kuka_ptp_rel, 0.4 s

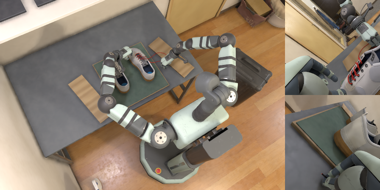R joints 115 36 31 99 8 -27 -103, 479 -149 777, 0 0 -100, 9 100 0, 0, tips 12 36 105, 14 44 106, 5 38 54, -8 36 48. L joints 106 33 68 75 24 -37 -95, 597 62 927, 5 -29 -96, -27 92 -29, 9, tips 13 -24 104, 13 -55 105, 5 -37 63, -8 -34 56. Torso joints 640. Base. Camera -35 455 2260, 26 -23 -94, -52 -85 6

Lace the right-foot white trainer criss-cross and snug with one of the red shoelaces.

R: GRIP(34.8)
R: SET_thumb({thumb_x -1.4, thumb_y -43.2, thumb_z 4.4})
R: SET_index({index_x -4.0, index_y 45.4, index_z 4.6})
R: SET_middle({middle_x 0.0, middle_y -0.6, middle_z 5.3})
R: SET_ring({ring_x 0.0, ring_y -0.3, ring_z 3.4})
L: GRIP(9.4)
